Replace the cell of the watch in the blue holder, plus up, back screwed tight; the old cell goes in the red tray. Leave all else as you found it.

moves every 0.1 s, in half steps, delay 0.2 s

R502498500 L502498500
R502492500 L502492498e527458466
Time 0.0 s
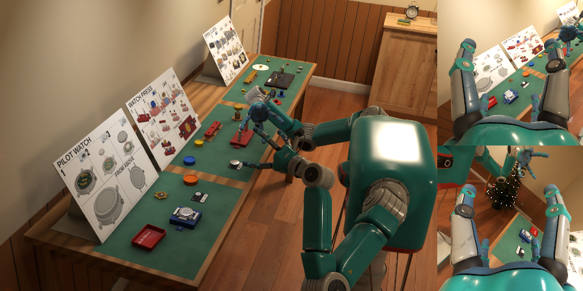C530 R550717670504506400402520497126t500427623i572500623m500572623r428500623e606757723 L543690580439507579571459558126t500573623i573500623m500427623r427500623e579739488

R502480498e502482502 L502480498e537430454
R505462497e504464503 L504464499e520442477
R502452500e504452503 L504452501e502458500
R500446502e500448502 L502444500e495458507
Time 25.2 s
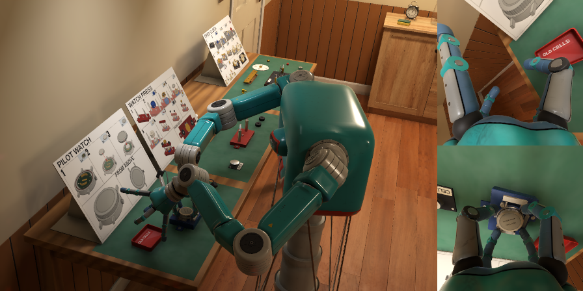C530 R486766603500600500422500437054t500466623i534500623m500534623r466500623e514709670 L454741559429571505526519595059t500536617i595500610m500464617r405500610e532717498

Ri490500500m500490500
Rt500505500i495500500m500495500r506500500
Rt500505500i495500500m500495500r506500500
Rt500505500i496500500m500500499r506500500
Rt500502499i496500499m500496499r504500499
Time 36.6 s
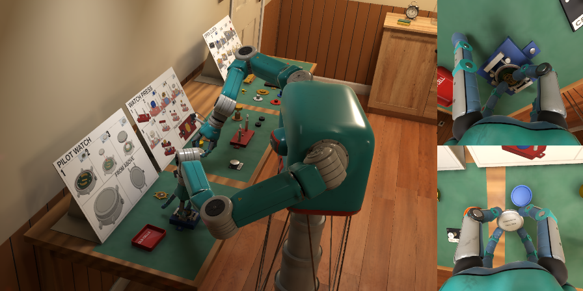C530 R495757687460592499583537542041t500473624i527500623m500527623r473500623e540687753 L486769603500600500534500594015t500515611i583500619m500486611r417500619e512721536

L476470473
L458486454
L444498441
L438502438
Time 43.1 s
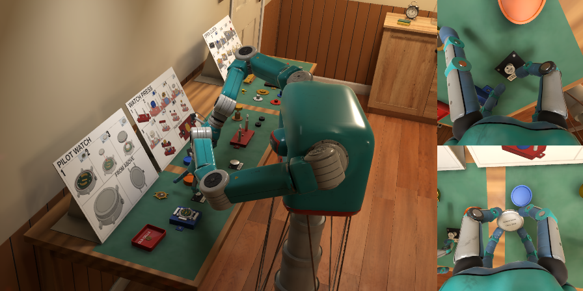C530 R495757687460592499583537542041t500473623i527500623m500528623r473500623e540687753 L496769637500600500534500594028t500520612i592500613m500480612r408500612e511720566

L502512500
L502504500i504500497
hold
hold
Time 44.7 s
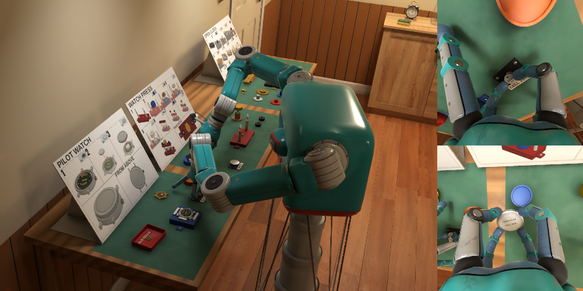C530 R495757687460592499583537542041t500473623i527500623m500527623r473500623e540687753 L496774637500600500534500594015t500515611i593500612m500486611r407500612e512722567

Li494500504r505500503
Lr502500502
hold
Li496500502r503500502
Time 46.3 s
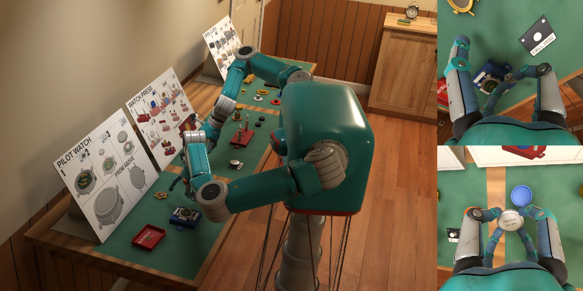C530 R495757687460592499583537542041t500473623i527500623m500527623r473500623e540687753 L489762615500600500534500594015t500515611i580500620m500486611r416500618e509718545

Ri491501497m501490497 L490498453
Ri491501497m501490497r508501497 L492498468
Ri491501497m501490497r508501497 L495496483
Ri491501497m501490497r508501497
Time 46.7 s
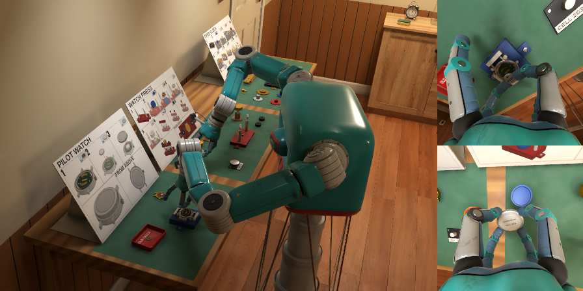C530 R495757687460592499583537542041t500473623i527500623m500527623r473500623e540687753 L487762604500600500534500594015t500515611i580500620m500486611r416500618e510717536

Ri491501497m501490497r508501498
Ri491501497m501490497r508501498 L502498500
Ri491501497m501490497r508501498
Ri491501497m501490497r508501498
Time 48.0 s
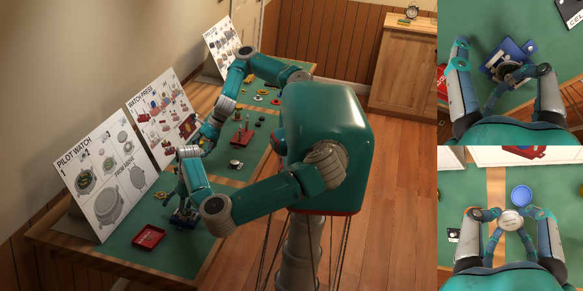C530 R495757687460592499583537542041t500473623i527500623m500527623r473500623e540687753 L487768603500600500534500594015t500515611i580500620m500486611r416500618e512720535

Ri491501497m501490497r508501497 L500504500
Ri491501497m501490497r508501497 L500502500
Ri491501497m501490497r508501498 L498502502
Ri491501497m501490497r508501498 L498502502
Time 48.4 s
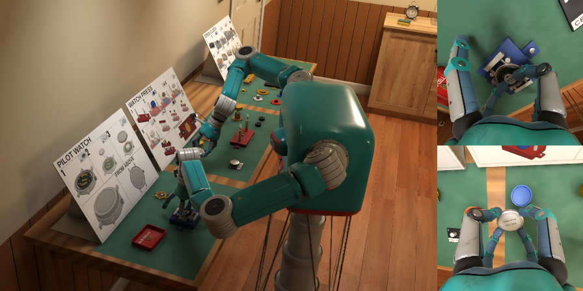C530 R495757687460592499583537542041t500473623i527500623m500527623r473500623e540687753 L487769603500600500534500594015t500514611i580500620m500486611r416500618e512720535

Ri491501497m501490497r508501498
Ri491501497m501490497
Ri491501497m501490497
Rm501490497
Rm501490497
Rm501490497
Rm501490497 Lt500497498m500504498
Rm501490497 Lt500499499m500501499
Rm501490497 Lt500501500m500499500
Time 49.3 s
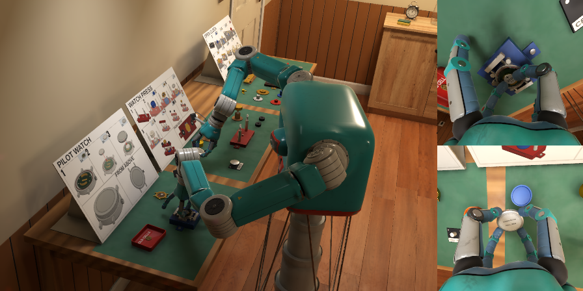C530 R495757687460592499583537542041t500473623i527500623m500527623r473500623e540687753 L486770604500600500534500594015t500514610i580500620m500486611r416500618e512720536

Rm501490497 Lt500503500m500498500
Rm501490497 Lt500504500m500496500
Rm501490497 L502500500t500504500m500496500
Rm501490497 Li503500498m500496500r498500499
Rm501490497
Rm501490497 L502496498t500501501
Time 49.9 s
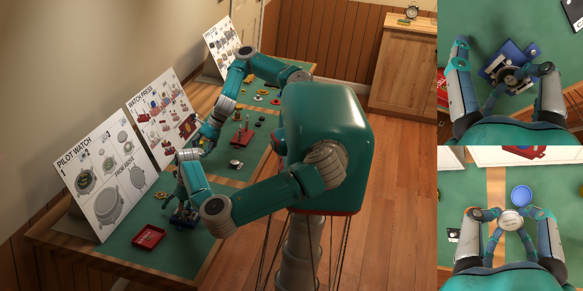C530 R495757687460592499583537542041t500473623i527500623m500527623r473500623e540687753 L486770604500600500534500594022t500518610i580500620m500483610r416500618e512720536

Rm501490497 L502484498m500498501e500502500
Rm501490497 L502472500m500499501
Rm501490497 L502462500i506500497r497500497
Rm501490497 L500456500i507500495r493500495
Rm501490497 L500470500i508500494
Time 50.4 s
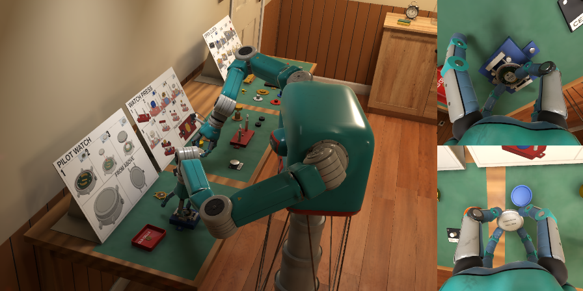C530 R495757687460592499583537542041t500473623i527500623m500527623r473500623e540687753 L486766604500600500534500594026t500519611i583500618m500480611r414500617e511719536

Rm501490497 Li508500494
Rm501490497 Li505500496
Rm501490497 Li503500498r497500497
Rm501490497 Li503500498r497500497
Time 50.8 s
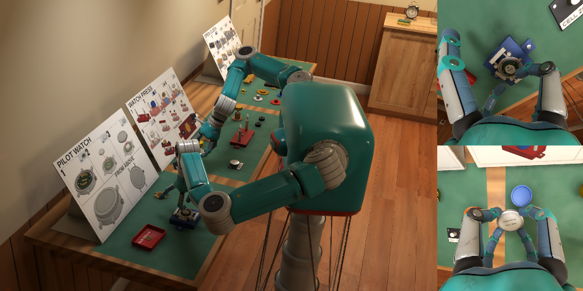C530 R495757687460592499583537542041t500473623i527500623m500527623r473500623e540687753 L486762604500600500534500594026t500519611i592500611m500480611r409500613e510717536

Rm501490497 Lr497500497
Rm501490497 Lr497500498
Rm501490497
R501498496m501490497 L500496498t500504500m500496500
R499498482498500498500m501490497 L491490484501500508500t500510501m500491500r496500496
R497496463499500496500m501490497 L479482468501500516500
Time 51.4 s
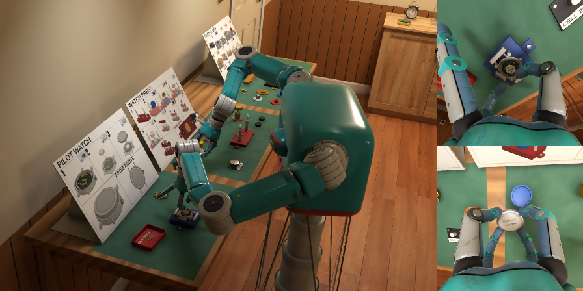C530 R495757687460592499583537542041t500473623i527500623m500527623r473500623e539687753 L486762604500600500534500594026t500519611i596500609m500480611r407500612e510717536

R493496438501500492500m501490497 L470476452502500523500t500506500
R492498421502500490500m501490497 L461472438501500529500
R489496406500500488500m501491497 L454470431502500535500
R488496398501500486500m501491497 L453468426503500537500
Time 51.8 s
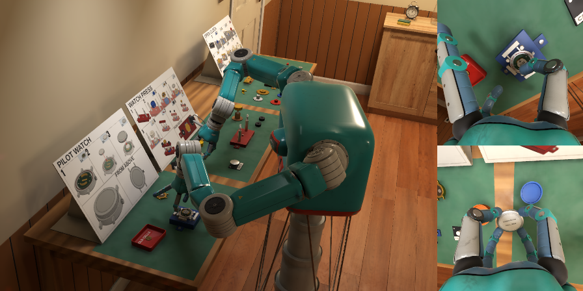C530 R494757677464593499584533542041t500473623i527500623m500527623r473500623e529690744 L480758596486599501533504594044t500529612i596500609m500472611r404500609e512714525

R489496392501500484500m501490497 L453466424501500537500
R488498390501500486500m501490497 L451464424501500537500e535486431
R487498392499500486500m501490497 L451466426503500539500e541490434
R489498394499500486500m501491497 L453468426501500537500e542490439
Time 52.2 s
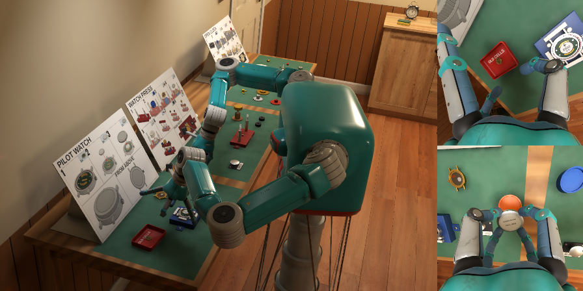C530 R491758655475597500587523543041t500473623i527500623m500527623r473500623e515693723 L469751580460592502531511594045t500529611i596500609m500471611r404500608e518710510

R489496392501500486500m501491497 L456468431502500535500
R489496392501500486500m501490497 L460472440500500531500
R487496394501500486500m501490497 L470478452502500525500
R489498396499500486500m501490497 L480484466501500516500
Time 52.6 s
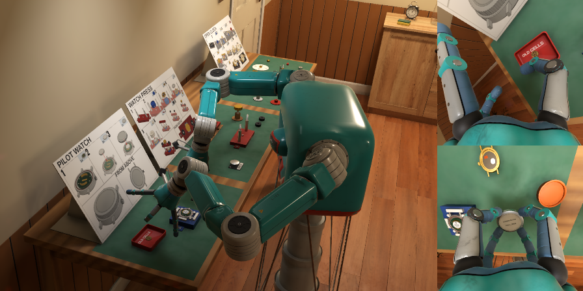C530 R489758631486599500590513542041t500473623i527500623m500527623r473500623e509695699 L458745564437578504527518595045t500529611i596500609m500471611r404500608e527708498

R491498407498500487500m501491497 L491490482501500508500
R492498423500500490500m501491497
R492496444499500492500m501490497
R495498460m501490497r509500497
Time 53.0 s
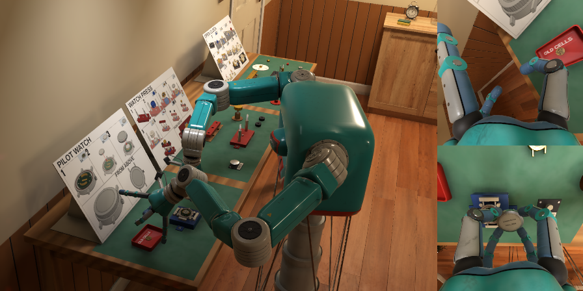C530 R486758610497600500590503542041t500473623i527500623m500527623r473500623e510697677 L454742558430571504525520595045t500529611i596500609m500471611r404500608e530707495

R500498480m501490497 L502498500
R501496494500500500500m501491497
Rm501491497
Rm501490497
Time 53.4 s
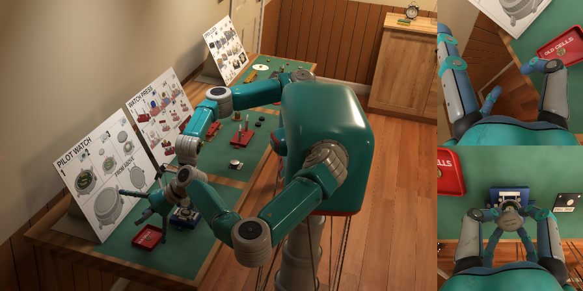C530 R486758603500600500591500543041t500473623i527500623m500527623r473500623e511697670 L454742558430571504525520595045t500529611i596500609m500471611r404500608e530707495

Rm501490497
Rm501490497
Rm501491497
Rm501491497
R502500500m501490497
R502510500m501490497
R500520500m502490497
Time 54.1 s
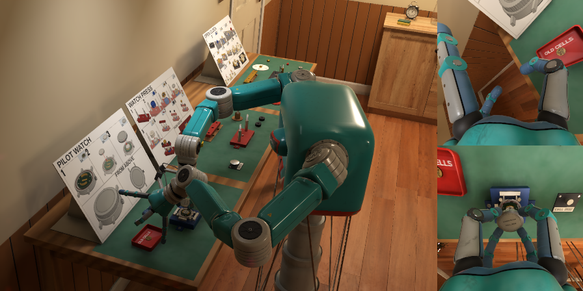C530 R486758603500600500591500542041t500473623i527500623m500527623r473500623e511697670 L454742558430571504525520595045t500529611i596500609m500471611r404500608e530707495

R500524498m502490497
R502526498m502490497
R502522500m502490497
R502516500m502490497
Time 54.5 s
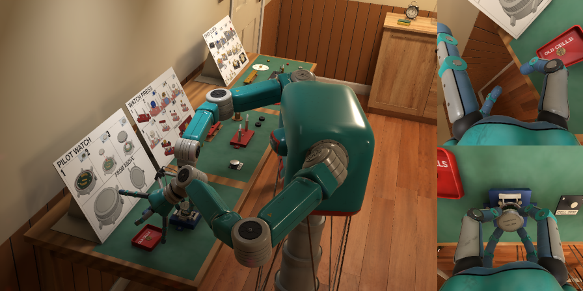C530 R485763603500600500591500542041t500473623i527500623m500527623r473500623e512701670 L454742558430571504525520595045t500529611i596500609m500471611r404500608e530707495

R502512500m502490497
R502508500m502490497
Rm502490497
Rm502490497
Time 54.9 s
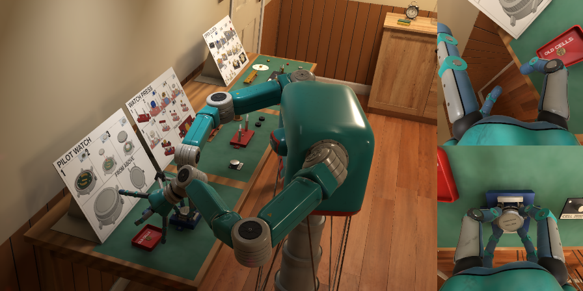C530 R485767603500600500591500542041t500473623i527500623m500527623r473500623e512702669 L454742558430571504525520595045t500529611i596500609m500471611r404500608e530707495

Rm502491497
Rm502491497
Rt500505499i493500498m501493498r506500498
Rt500502499i497500499m500498499r502500499
Rt500499500i501500500m500501500r499500500
Rt500498500i502500500m500502500r498500500
Rt500497500i503500500m500503500r497500500
Rt500496500i504500500m500504500r496500500
Rt500494500i506500500m500505500r495500500
Ri506500500m500503500r497500500
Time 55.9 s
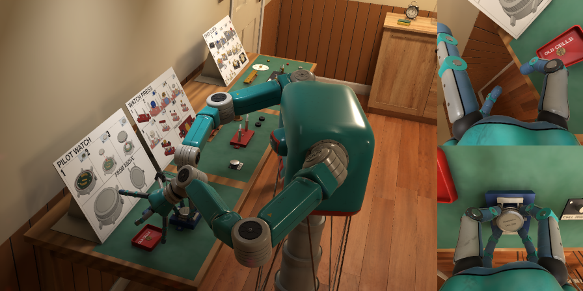C530 R485767603500600500591500542047t500470623i530500623m500530623r470500623e512702669 L454742558430571504525520595045t500529611i596500609m500471611r404500608e530707495

Rt500498500r498500500
hold
Ri500500499
R502494498i499500500
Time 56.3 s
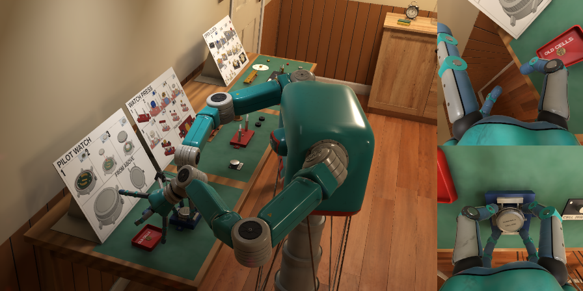C530 R485767603500600500591500542054t500466623i535500623m500533623r467500623e512702669 L454742558430571504525520595045t500529611i596500609m500471611r404500608e530707495

R502492498
hold
R502496500i499500500
hold
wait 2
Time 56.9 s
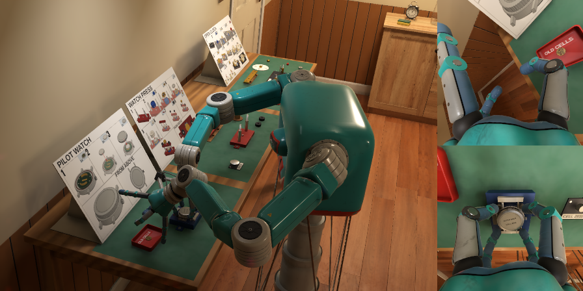C530 R485766603500600500591500542054t500466623i534500623m500533623r467500623e512702669 L454742558430571504525520595045t500529611i596500609m500471611r404500608e530707495

Rt500506500i492500500m500495500r508500500
Ri490500500r510500500
Rt500506500i495500500m500495500r505500500
Rt500506500i498500500m500495500r505500500
Ri501500500m500495500r499500500
Rt500503499i495500499m500497499r504500499
Rt500506497i489500497m500492497r509500497
Rt500509496i484500495m500487495r515500495
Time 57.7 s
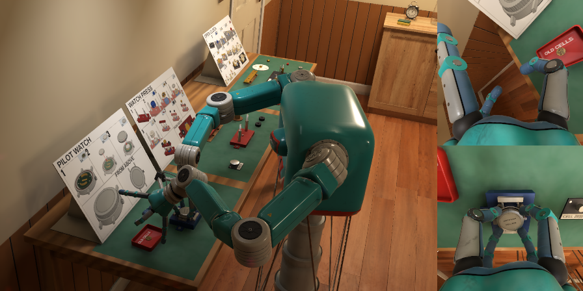C530 R485766603500600500591500542042t500473624i528500623m500528623r473500623e512702669 L454742558430571504525520595045t500529611i596500609m500471611r404500608e530707495

R502498500500524500500t500510496i485500494m500487495
R502498500500566500500r514500495e500498500
R502498500500594500500
R502496500500604500500i486500495
R502498498502606500500
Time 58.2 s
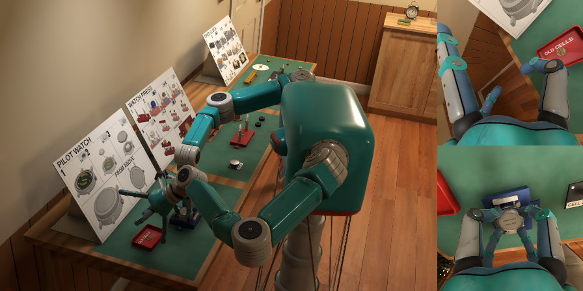C530 R485766603500600500599500512040t500474623i527500623m500527623r474500623e512702669 L454742558430571504525520595045t500529611i596500609m500471611r404500608e530707495

R502498498502608500500
R502498498500608502500
R502500498500606502500e500504502
R502502500500606500500t500504499i493500498m500496499r506500498
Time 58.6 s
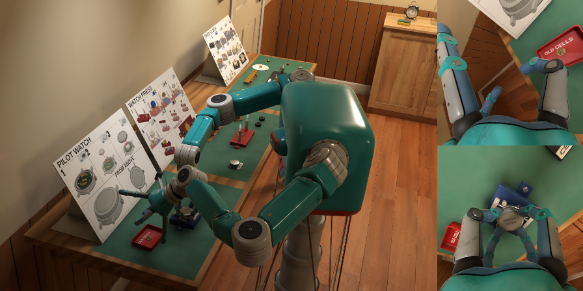C530 R485766603500600500571500430035t500475622i525500622m500524621r476500622e513704669 L454742558430571504525520595045t500529611i596500609m500471611r404500608e530707495

R502504500500608500500i492500498m500495499r506500498
R502504500500606500500t500503499i491500497m500494498r508500497
R502504500500606500500i490500497m500492498r509500497
R502504500500606500500t500504498i489500496m500491497r510500496
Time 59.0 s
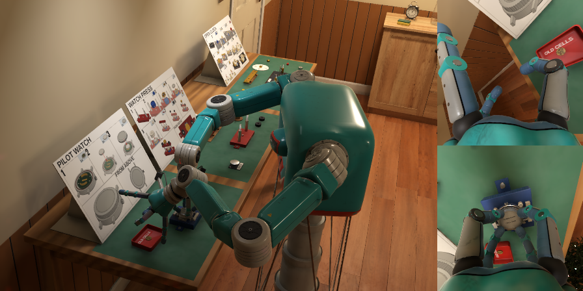C530 R485765603500600500500500400032t500478622i525500622m500524622r477500622e513705670 L454742558430571504525520595045t500529611i596500609m500471611r404500608e530707495

R502504498500606500500e502508498
R502504498500608500500
R502504498500608500500
R502504498500606500500
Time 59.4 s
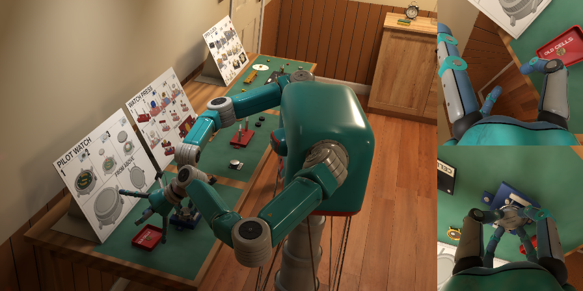C530 R485765603500600500428500431032t500478621i524500622m500523622r477500622e513707670 L454742558430571504525520595045t500529611i596500609m500471611r404500608e530707495

R502504498500606500500
R502504498500606500500
R502504498500606500500e505510497
R502504498500606500500
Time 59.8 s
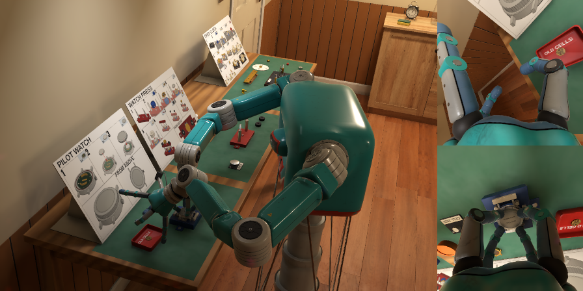C530 R485765603500600500400500503032t500478621i524500622m500523622r477500622e514710670 L454742558430571504525520595045t500529611i596500609m500471611r404500608e530707495

R502504498500608500500
R500504498500608500500
R500504498500606500500
R500504498500606500500e507514495
